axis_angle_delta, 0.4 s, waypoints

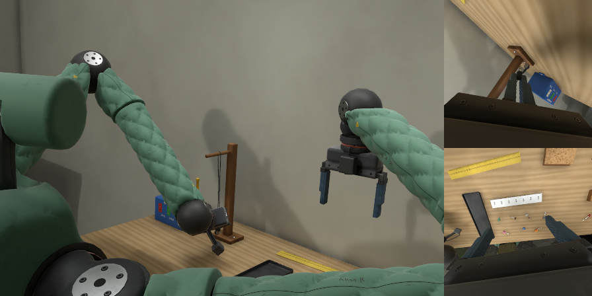R 640 -360 256, 0 0 -100, 0 -100 0, 110. L 710 47 77, 85 30 -42, -47 79 -38, 8. Camera -325 -720 579, 79 58 -21, 60 -80 5

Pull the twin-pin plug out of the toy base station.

right position: 0.0 0.0 0.0
left position: 0.0 0.0 0.0; gripper: 0.0
